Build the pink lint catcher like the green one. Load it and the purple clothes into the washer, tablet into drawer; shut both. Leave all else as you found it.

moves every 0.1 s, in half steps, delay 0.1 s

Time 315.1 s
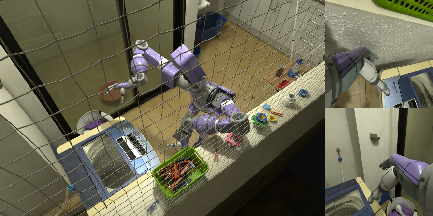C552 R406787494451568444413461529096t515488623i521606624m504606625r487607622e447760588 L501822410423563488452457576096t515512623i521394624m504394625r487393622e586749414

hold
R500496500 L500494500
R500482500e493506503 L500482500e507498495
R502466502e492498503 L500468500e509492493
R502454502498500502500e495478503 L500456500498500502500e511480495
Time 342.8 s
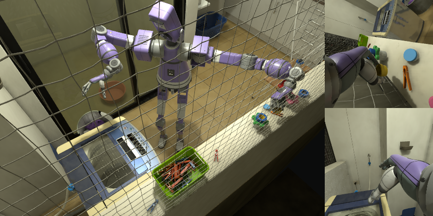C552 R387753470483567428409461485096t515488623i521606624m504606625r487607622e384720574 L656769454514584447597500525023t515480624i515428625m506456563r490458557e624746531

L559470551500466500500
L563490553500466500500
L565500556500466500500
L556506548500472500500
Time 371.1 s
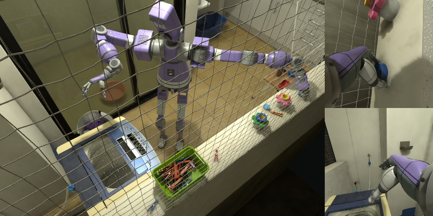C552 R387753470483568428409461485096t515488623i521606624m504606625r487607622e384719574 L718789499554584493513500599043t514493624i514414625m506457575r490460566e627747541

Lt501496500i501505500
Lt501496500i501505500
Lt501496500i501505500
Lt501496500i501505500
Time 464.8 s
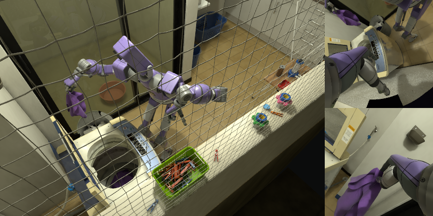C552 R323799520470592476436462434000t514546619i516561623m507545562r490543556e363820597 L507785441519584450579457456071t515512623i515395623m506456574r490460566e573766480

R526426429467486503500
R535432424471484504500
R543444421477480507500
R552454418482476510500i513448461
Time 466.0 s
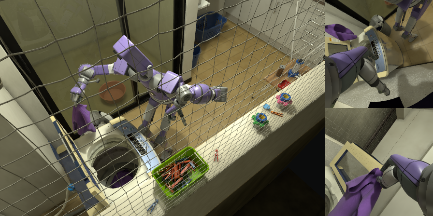C552 R357775469481576438484435426000t514547619i516562623m507545562r490543556e346801572 L507785441519584450579456456071t515512623i515395623m506456574r490460566e573766481

R575500416504466517500
R572500417504466517500
R572500417506466517500
R570500417505466519500
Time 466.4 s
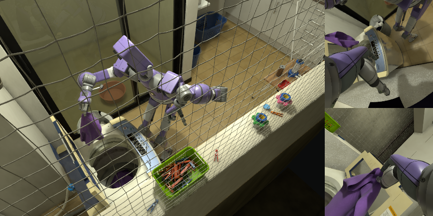C552 R373775451487576437512438423000t515548619i516562623m507545562r490543556e347802549 L507785441519584450579457456071t515512623i515395623m506456574r490460566e573766481

R568506421503466519500
R563516428504466517500
R555534437506466517500
R544548448506468517500
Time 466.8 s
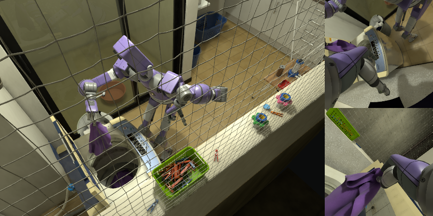C552 R388777434492577437539444427000t515548619i515563623m507545562r490543556e351800531 L507785441519584450579457456071t515512623i515395623m506456574r490460566e573766481

R532568460504468517500
R522586473504466517500
R512602484506468517500
R505608493506470517500
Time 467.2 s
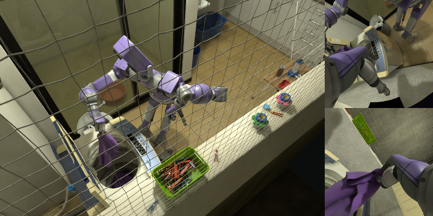C552 R396790425497579439562453437000t515548619i515563623m507545562r490543556e355803525 L507785441519584450579457456071t515512623i515395623m506456574r490460566e573766481

R500610498504472515500
R498610502504472515500
R498610502504472515500
R500612500504472515500
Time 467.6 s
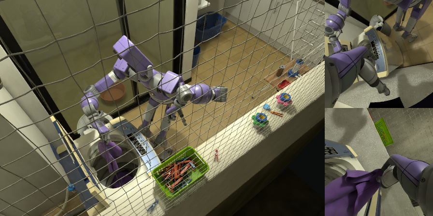C552 R397814424501581441579463450000t515548619i515563623m507545562r490543556e357812528 L507785441519584450579457456071t515512623i515395623m506456574r490460566e573766481

R500610498506472517500
R500610500506472517500e518524490
R500606500504474515500e518522488
R500606500504474515500
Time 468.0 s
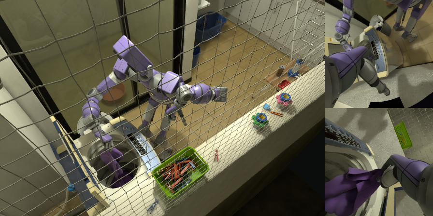C552 R397837424504583444591474467000t515548618i515563623m507545562r490543556e361819527 L507785441519584450579457456071t515512623i515395623m506456574r490460566e573766481

R500582498502478512500
R500560500503484508500
R500532502
R500510500502498502500
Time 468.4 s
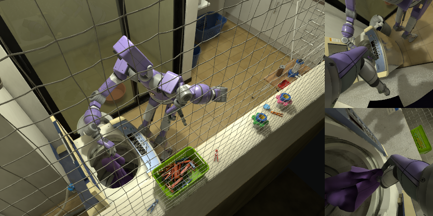C552 R397856424505585447597482481000t515549618i515563624m507545562r490543556e366823524 L507785441519584450579457456071t515512623i515395623m506456574r490460566e573766480

R498500500500500502500
hold
hold
hold
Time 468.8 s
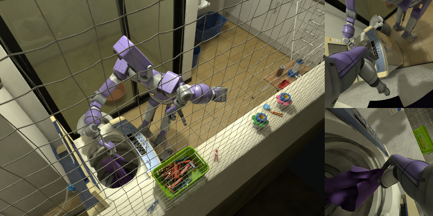C552 R397857424505585447597483482000t515549618i515563624m507545562r490543556e366823524 L507785441519584450579457456071t515512623i515395623m506456574r490460566e573766480

hold
hold
hold
hold
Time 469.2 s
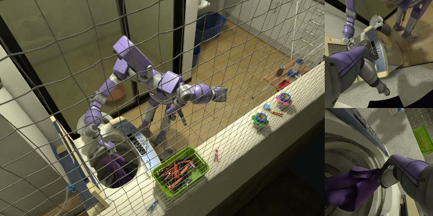C552 R397857424505585447597483482000t515549618i515563624m507545562r490543556e366823524 L507785441519584450579457456071t515512623i515395623m506456574r490460566e573766480

hold
Rt508535471i513448462
Rt505522485i508459478m499499503r500499503
Rt501493502i502488497m499499506r500497506
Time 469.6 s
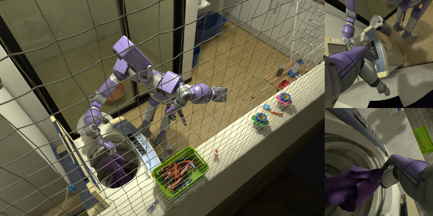C552 R397857424505585447597483482000t515549618i515563623m507545562r490543556e366823524 L507785441519584450579457456071t515512623i515395623m506456574r490460566e573766480

Rt500473506i500509502m500499506r500497507
Rt499471505i499515501m500499508r500498507
Rt499474503i498518502m500500506r500500505
Rt499491501i499507501m500500505
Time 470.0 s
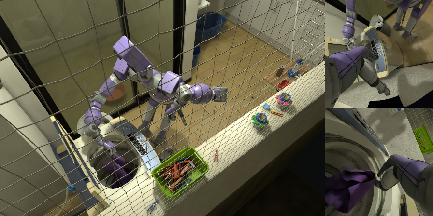C552 R397857424505585447597483482014t515527624i516568625m507543570r490540563e366823524 L507785441519584450579457456071t515512623i515395623m506456574r490460566e573766480

Rt500499500i500501500
Rt500503500i500498500m500500501
hold
R500494500
